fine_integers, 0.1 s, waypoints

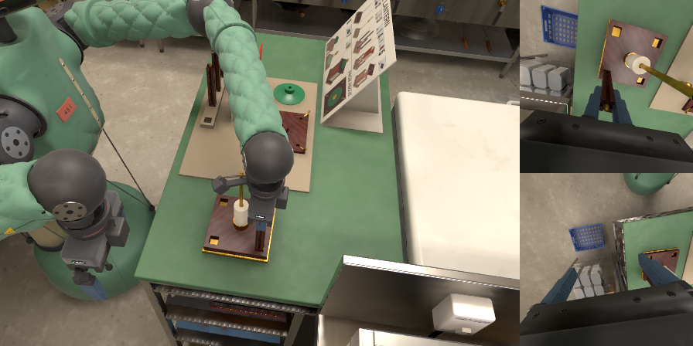R 480 -563 275, 0 0 -100, 0 100 0, 110. L 723 -398 159, 0 1 -100, 8 100 1, 20. Base. Camera 718 -836 896, -1 61 -80, 100 7 4
48050,-56323,27522,-6,-31393,-28,11000,72308,-39803,15941,-1290,-31382,-105,1950,0,0,0

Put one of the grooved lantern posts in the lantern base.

48050,-56353,27516,-4,-31403,-15,11000,72308,-39803,15141,-1290,-31371,-107,0,-10,-51,-5
